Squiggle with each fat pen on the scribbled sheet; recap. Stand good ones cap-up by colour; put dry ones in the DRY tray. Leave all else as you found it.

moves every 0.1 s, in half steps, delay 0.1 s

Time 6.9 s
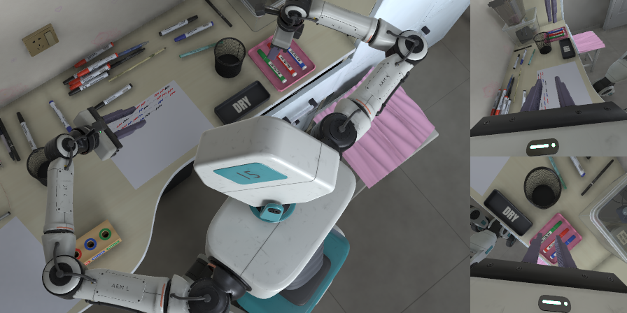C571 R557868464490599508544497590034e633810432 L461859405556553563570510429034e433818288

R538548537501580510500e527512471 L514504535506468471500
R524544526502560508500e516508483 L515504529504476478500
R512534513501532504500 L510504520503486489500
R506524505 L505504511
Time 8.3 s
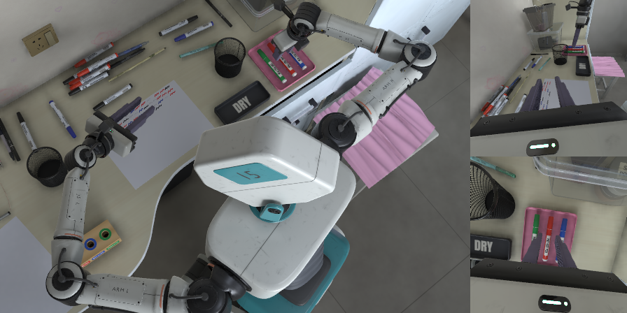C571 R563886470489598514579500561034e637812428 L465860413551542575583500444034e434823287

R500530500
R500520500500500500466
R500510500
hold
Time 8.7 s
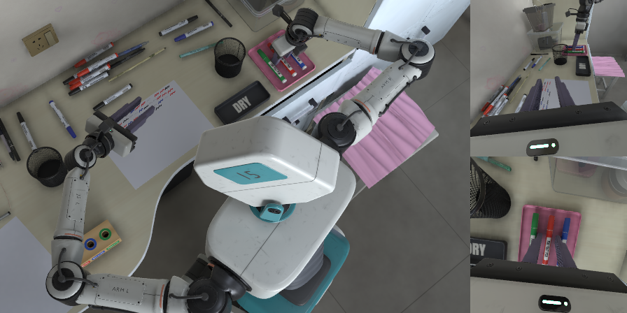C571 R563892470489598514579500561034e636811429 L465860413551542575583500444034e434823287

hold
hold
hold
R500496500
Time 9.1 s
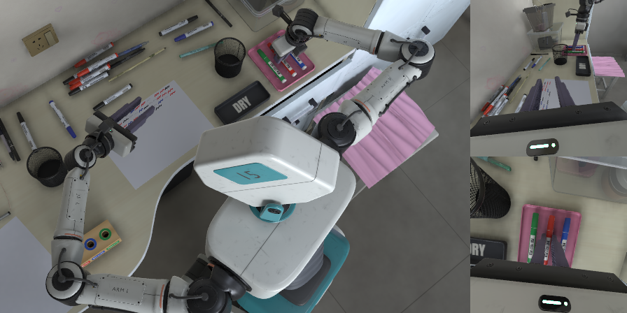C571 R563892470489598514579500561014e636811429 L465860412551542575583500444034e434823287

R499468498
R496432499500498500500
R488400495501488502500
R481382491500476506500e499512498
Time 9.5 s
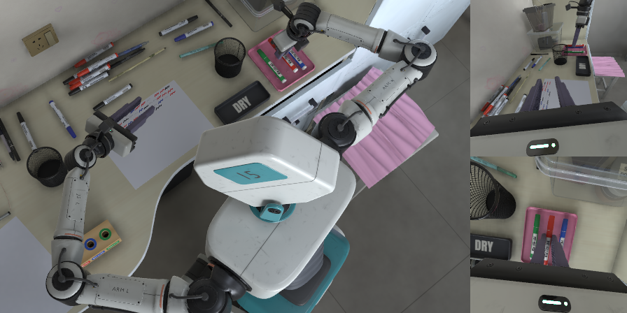C571 R561879470488598514577501564014e637811428 L465860413551542575583500444034e434823287

R471376487498464509500
R460376482499456511500
R445382476499452513500
R433388471499450513500
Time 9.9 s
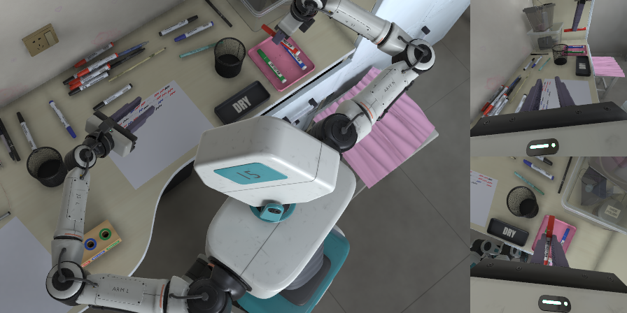C571 R555855467478597509558505582014e636812430 L465860413551542575583500444034e434823287

R424398466498450513500
R412408463498452513500
R402424457500452515500
R394440451500452515500
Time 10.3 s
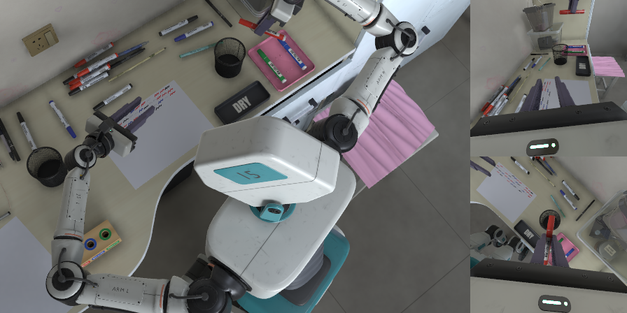C571 R537833459467594498523510597014e624807439 L465860413551542575583500444034e434823287

R388458449500454515500
R383474448500454515500e421466529
R383496446499452513500
R385514446500452515500
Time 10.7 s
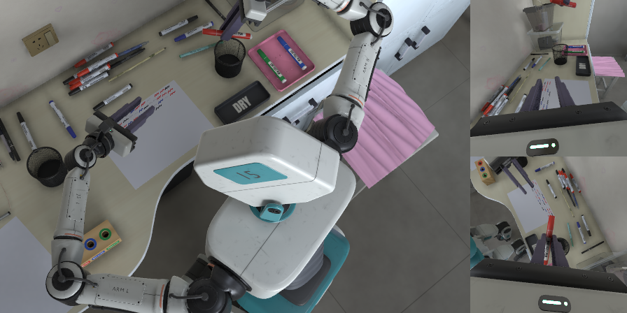C571 R512825448461591484486511598014e606800447 L465860413551542575583500444034e434823287

R389538447498454515500
R396554451498454515500
R408574454500452515500
R421590458500452515500
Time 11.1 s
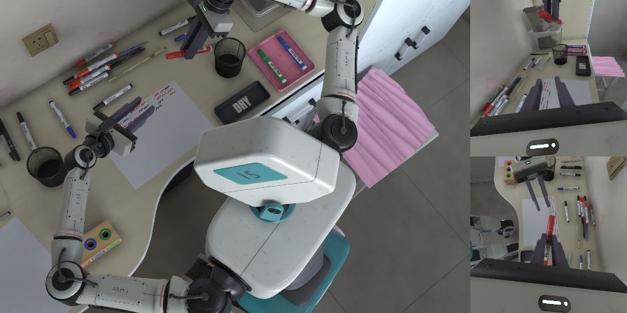C571 R487837435462586467446508584014e584801452 L465860412551542575583500444034e434823287

R438604464500454515500
R452610470500456515500e450544500
R469602480499462513500e464538498
R482586487500472508500e476534496
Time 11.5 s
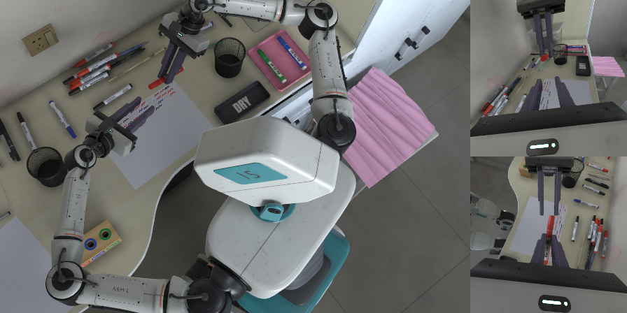C571 R476856428466583456423503564014e574808452 L465860413551542575583500444034e434823287

R491560492502486506500e485526498
R497536497501496502500
R500518500
R500508500
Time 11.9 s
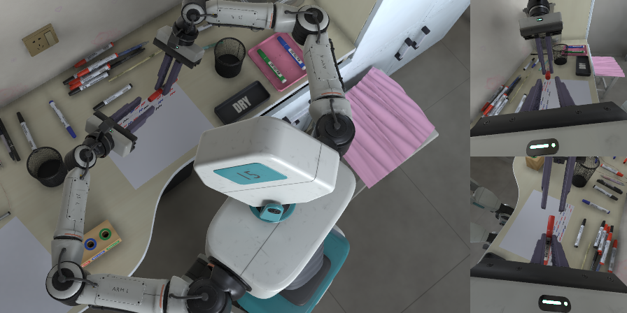C571 R474868426468582452417500556014e571814451 L465860412551542575583500444034e434823287

hold
hold
hold
L512510519
L523518537
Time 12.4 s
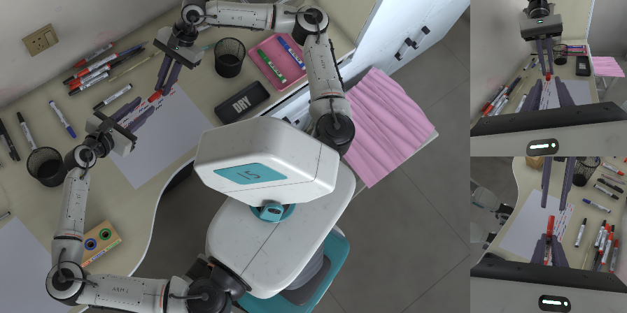C571 R474869426468582452417500556014e570814451 L466861414551542575583500444034e434824289

L526522538
L521518531
L515514523
L509508516500500500466
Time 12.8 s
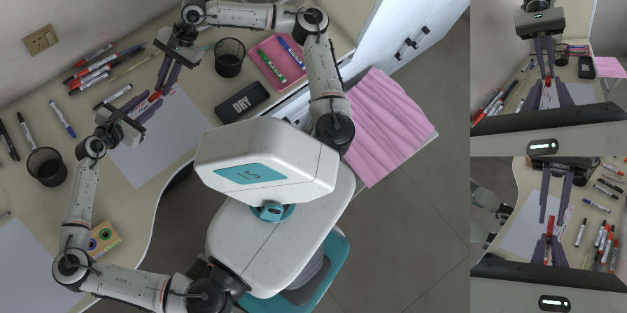C571 R474869426468582452417500556014e570814451 L470864421551542575583500444034e436826295

L504504507
hold
hold
hold
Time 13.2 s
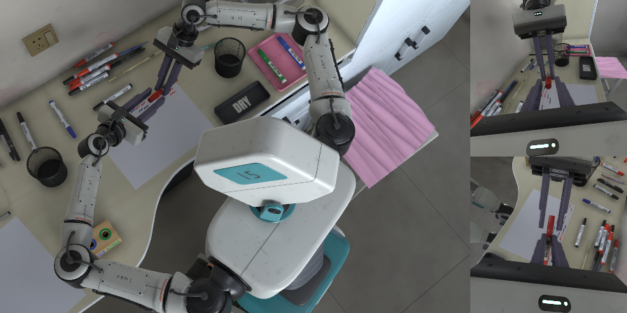C571 R474869426468582452417500556014e570814451 L471865422551542575583500444020e437827297

hold
L499498498
R504504505 L493494491
R507506509 L489490482
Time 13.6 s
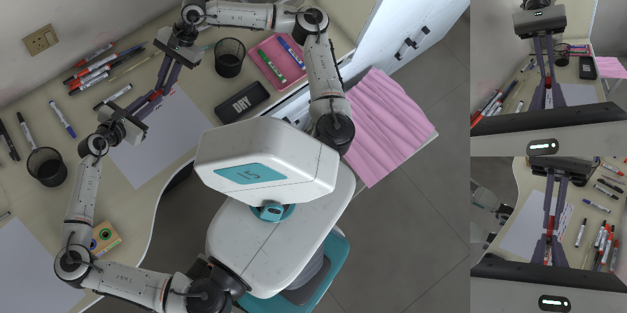C571 R474868426468582452417500556014e571814451 L471865422551542575583500444014e437827297

R511510518 L480484473
R511510518 L472478462
R509510508 L478486460
R512516507504498499500 L483496461
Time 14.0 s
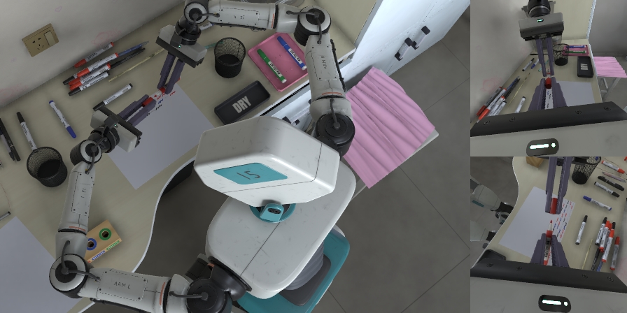C571 R476871429468582452417500556015e572815452 L466862415551542575583500444014e435825289

R512522505515488500500 L492512465496500501500
R509524502529478500500 L499526469495500504500
R505522496544468500500 L505534474491502507500e497488488
R501516498552460500500 L506538477490502507500e497484497
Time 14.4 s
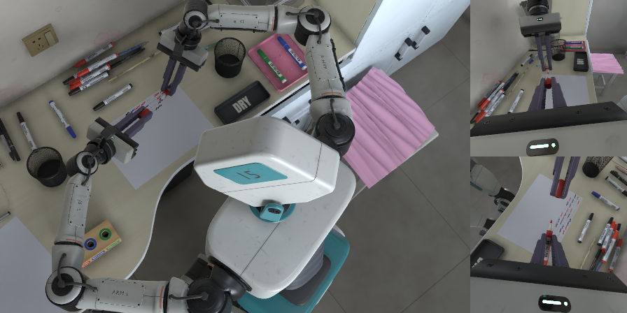C571 R478875429474590466410490542015e571813452 L466866407550546573583500444014e434824284

R496514495556456499500 L510540483490500507500
R493514491556456500500 L510544485490500507500
R492514488556458500500 L511544487490500507500
R493512483556458500500 L511542488490502507500
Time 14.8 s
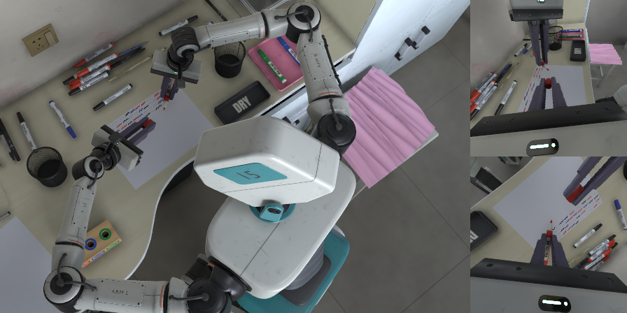C571 R477878428480598495402480508015e565810451 L467874404548553570583500444014e433822284

R492514479556458499500 L512542492490502507500
R491516477556456499500 L510544493488500508500
R489518476556456500500 L509544493488500508500
R489518476554458501500 L509542493490500507500
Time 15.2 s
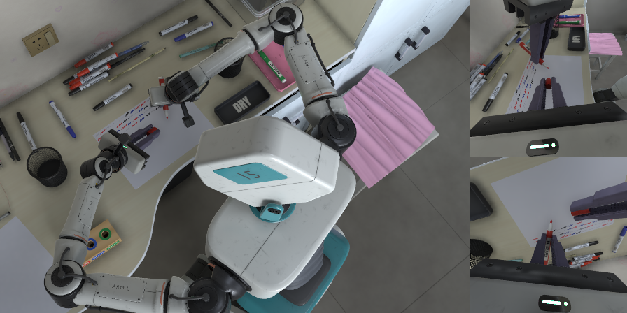C571 R475882423476593529406486468015e553806447 L470884402545562565582500443014e433821287

R491518477546466499500 L505538496491500507500
R495516483534474501500 L503532497495500506500
R497514490517486501500 L502524499497500503500
R499510498 L500518500
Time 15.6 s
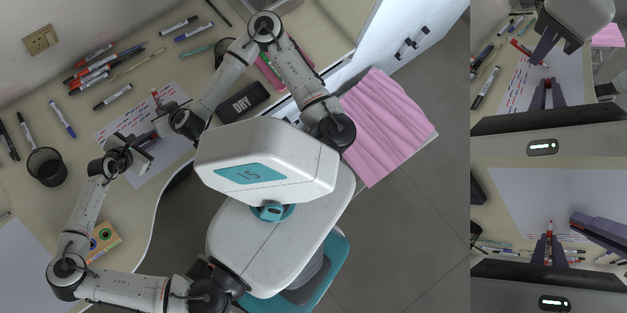C571 R474885419466580549417499444015e541807441 L471891402542566561582501443014e434820290

L499516498
R501506502499500498500
hold
hold
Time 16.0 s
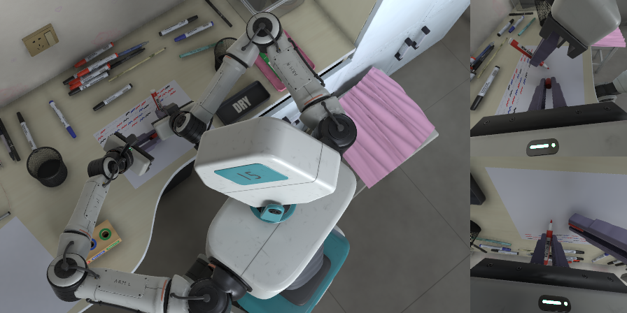C571 R474886419466580550417500444015e540807441 L471891402543566562582501443014e434821290

R499504511
R499502519 L499516498496500499500
R512502513
R525502501
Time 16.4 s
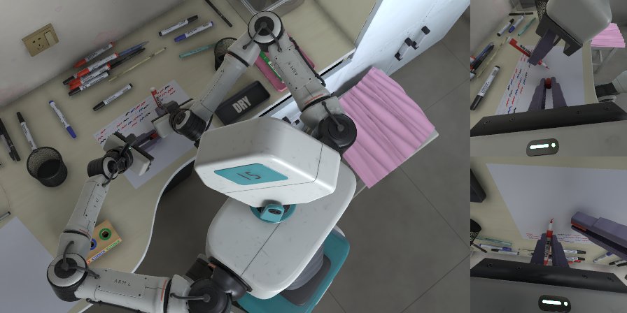C571 R475886421466580550417500444015e542807442 L471891402543566561582500443014e434821291

R520502505
R505502517
R496502524
R496502522
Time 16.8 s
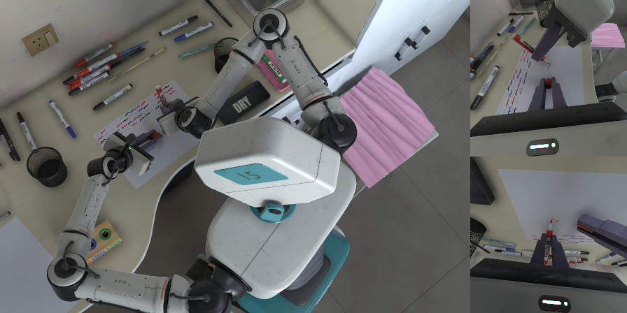C571 R477886423466580550417500444015e546807444 L471891402543566561582500443014e434821291

R511502509
R525502499
R518504505
R505504517
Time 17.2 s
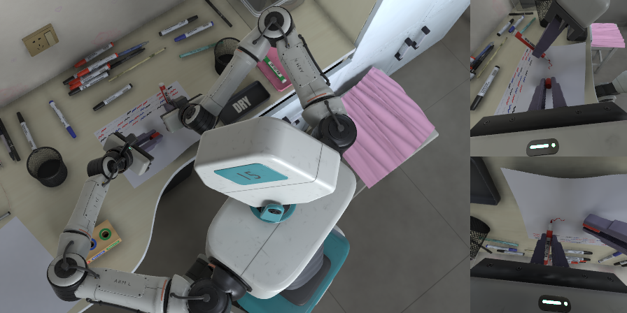C571 R480886425466580550417500444015e549807445 L471891402543566561582500443014e434821291

R496504524
R498504523
R512504511
R524500497
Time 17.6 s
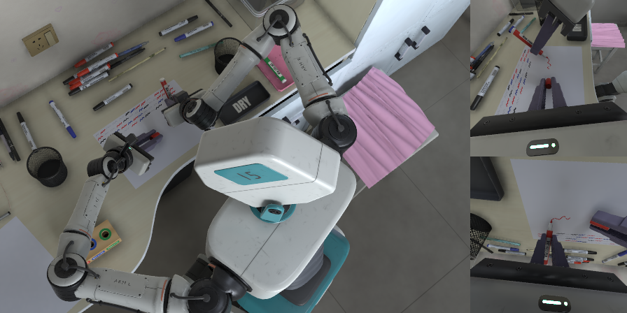C571 R481886428466580550417500444015e552806447 L471891402543566561582500443014e434821291

R522492498
R512480505498502499500 L501514498498500501500
R503468510485512500500 L499500496501500498500
R498464513471524500500 L499484496503500497500
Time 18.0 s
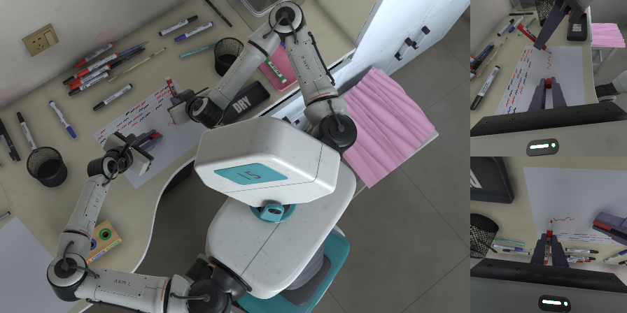C571 R485883428467581549416499445015e554805448 L471891402543566562582500443014e434821290

R494468516458534500500 L496460499509500493500
R494472514450540500500e538486510 L492442500512500492500e496496470
R491478513446542501500 L487440499512500492500e496496472
R488480510444542501500 L486438502512500492500e498502471
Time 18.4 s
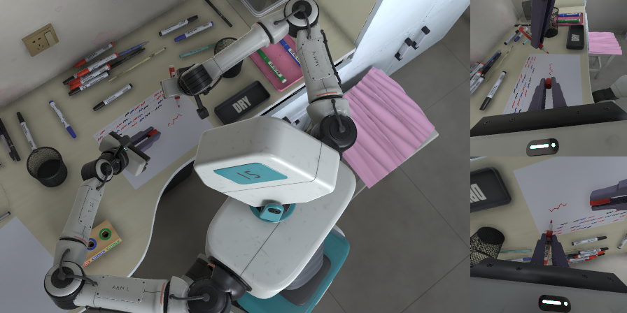C571 R483876432478594527405485472015e562802450 L469882401546560566582500443014e433821286

R488486503444542501500 L484442501514500490500e499506475
R485486498446544501500 L482444501514498490500e500506477
R484490494446544501500 L478444504512498492500e501510481
R483490490446544501500 L479444508512500492500e501510489
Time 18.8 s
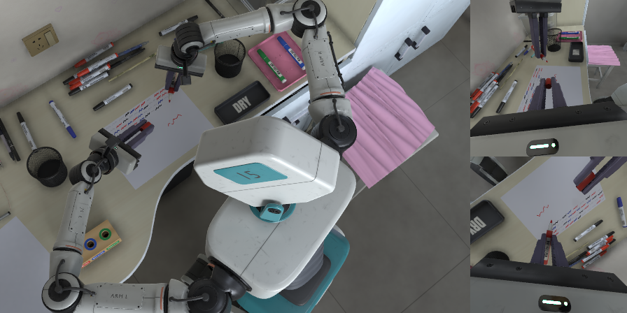C571 R480872432480597488403482517015e568805451 L465868402549549572583500444014e433822279

R483490484444542500500 L482448518510500493500
R482488480446542501500 L485454527509500493500
R481490478456536500500 L497474532
R484492480467526501500 L507494533
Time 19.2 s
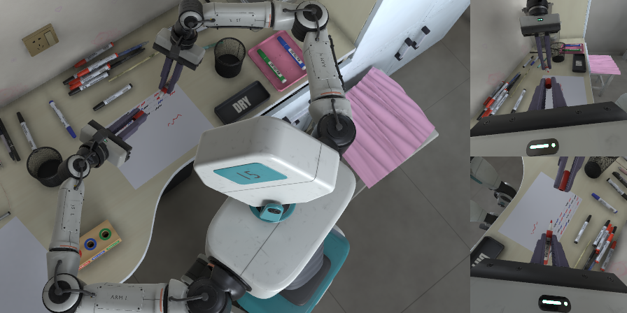C571 R476870429473588462413494548015e569809451 L462859406551542575583500444014e433822280

R489494484482514501500 L511504524
R494496493 L506506515500498500500
hold
R499500498 L501504502
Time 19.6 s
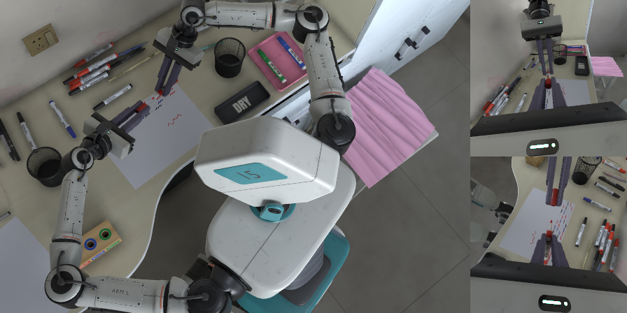C571 R474869426469583454417500556015e570812452 L464859411551542575583500444014e434823285

L502502499
R500500500
L500500500
hold
hold
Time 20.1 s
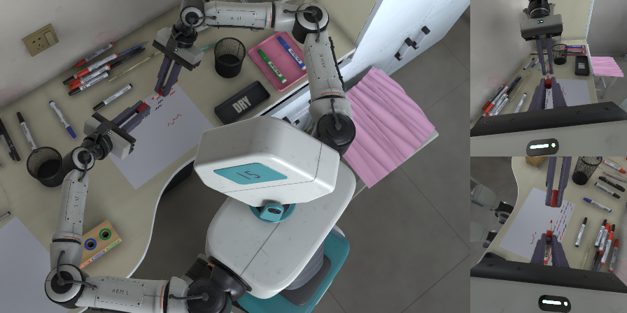C571 R474869426469583454417500556015e570812452 L464859411551542575583500444014e434823286

hold
L508508514502500499500
L516516527
L520518532
L517516529
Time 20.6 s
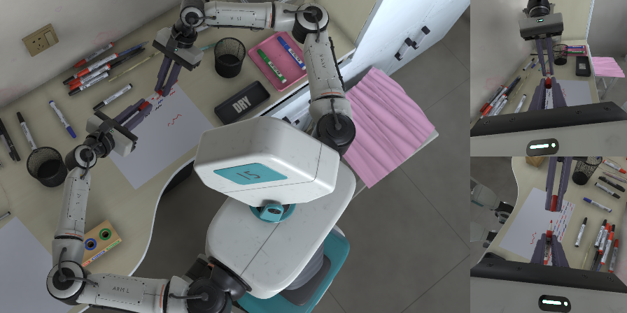C571 R474869426469583454417500556015e570812451 L466862415551542575583500444014e435825290

L515512523
L511510518
L510508514
L507506510
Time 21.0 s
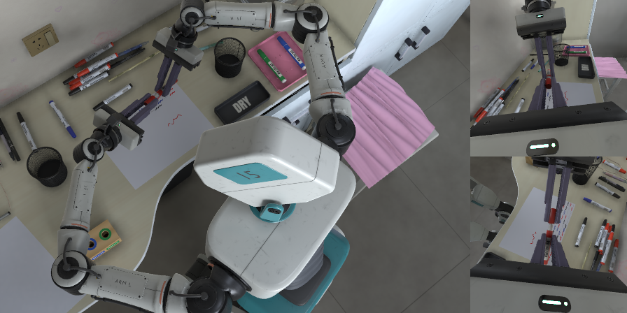C571 R474869426469583454417500556015e570812451 L469864419551542575583500444014e436826294

hold
L500500500
hold
hold
L508506512
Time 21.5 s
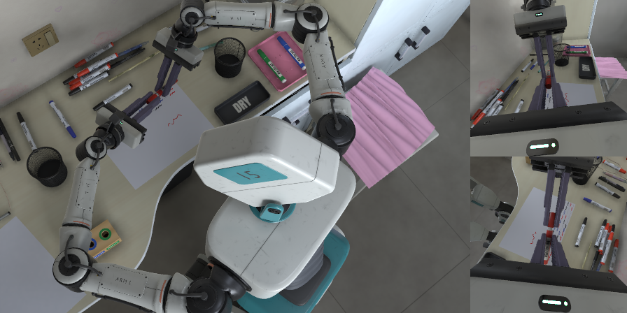C571 R474869426469583454417500556015e570812451 L470865420551542575583500444014e436826295

L517514524
L521516529
L523516529
L519512524
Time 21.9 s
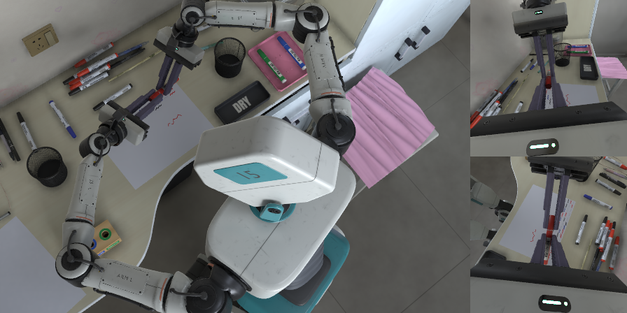C571 R475870428470585456418500557015e570811452 L472867424551542575583500444014e437828298

L515506515
L504498499
L496490485
L491490482
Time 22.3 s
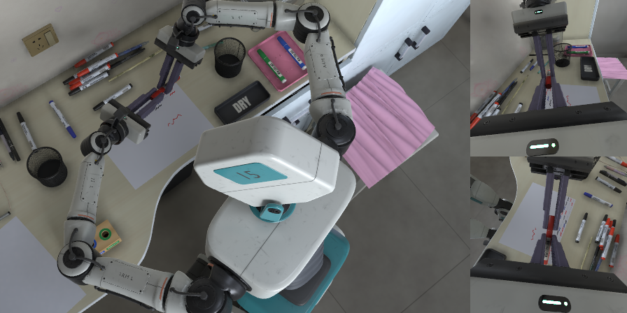C571 R475870428470585456418500557015e571811452 L472867424551541575583500444014e437828299

L492492486
hold
L496496495
L497498497
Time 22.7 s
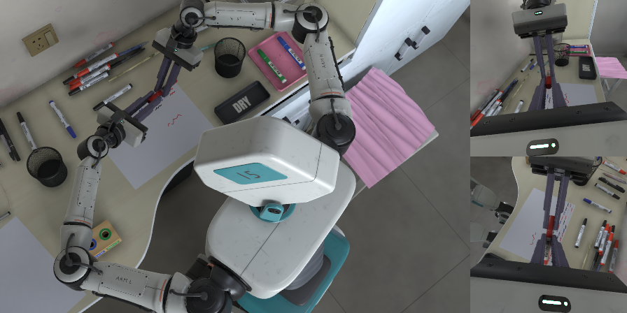C571 R474868425469583454417500556015e570811451 L471865421551542575583500444014e436827296

hold
R502502506499500498520
hold
hold
R503502503
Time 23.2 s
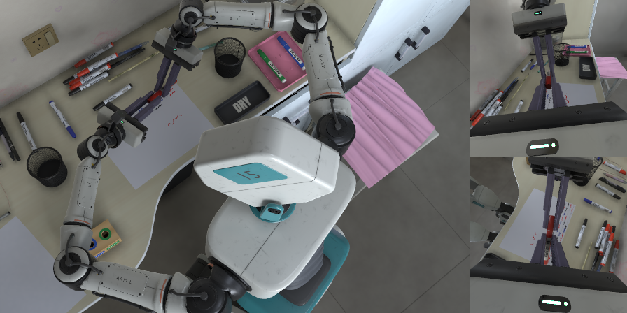C571 R474868425469583454417500556015e569812451 L471865421551542575583500444014e436827296

hold
hold
R501498502 L499498498
R508480512 L493494490
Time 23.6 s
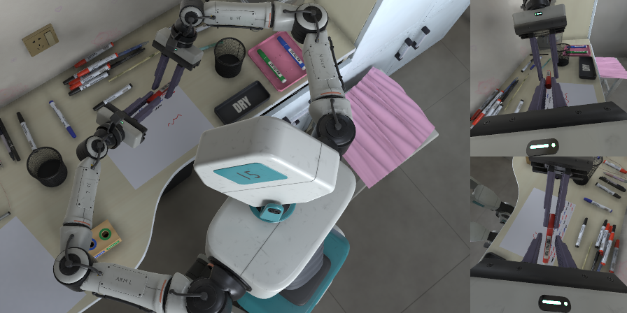C571 R474869426470583454417500556035e570812451 L470865421551542575583500444014e436827295

R519460524502504499500 L483488476
R549452540501518496500 L472484452e488486451
R581454552500534492500 L463482428e486484431
R602470558501550487500 L453478401491500505500
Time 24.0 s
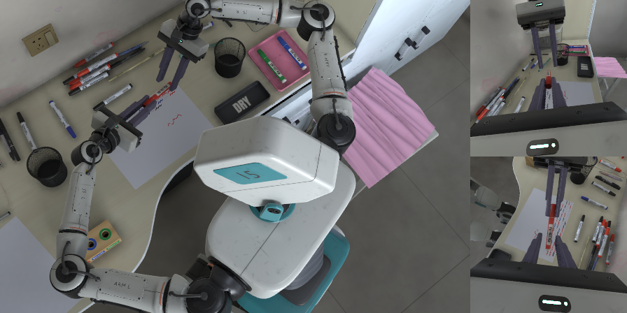C571 R482861433467584457423502564035e582807452 L465862413550542576583500444014e434824285

R608488558501562483500 L448470384480498510500
R613500559499568482500 L446466378471498515500
R615506561499568482500 L448466378466498518500
R615512561501568481500 L451468381462496521500
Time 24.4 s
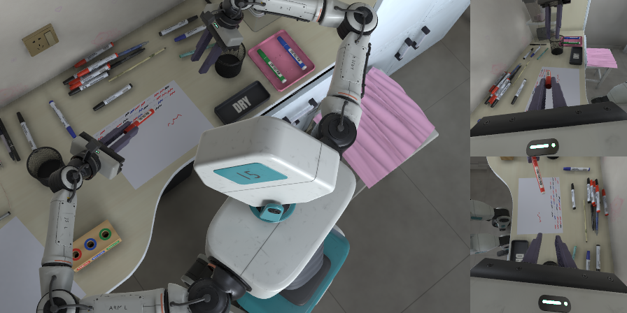C571 R506858446461589475461509592035e609807447 L454856388545557569584499446014e433810265

R615514561501568481500 L452470383460494522500e516430441
R617518558499568482500 L450474385460494520500e518440453
R617522558499568482500 L451476387460496520500e518450462
R617526558501568481500 L453480389460496522500
